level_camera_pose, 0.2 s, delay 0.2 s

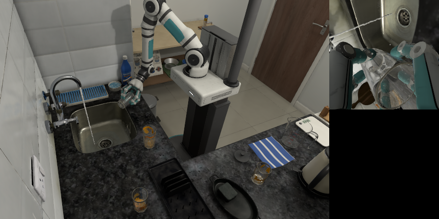R -201 893 1105, -48 56 -68, 87 25 -42, 56, tips 0 -35 145, 33 -15 144, 19 31 144, -20 30 145, -40 -13 145. Base. Camera 1804, 3 66 75, 100 -5 0
R450723526452556432587525458056t500500500i500500500m500500500r500500500l500500500 B500500500

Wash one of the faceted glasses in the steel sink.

R454731530454559434588525461041t500520492i475512488m486475488r516476487l528509489
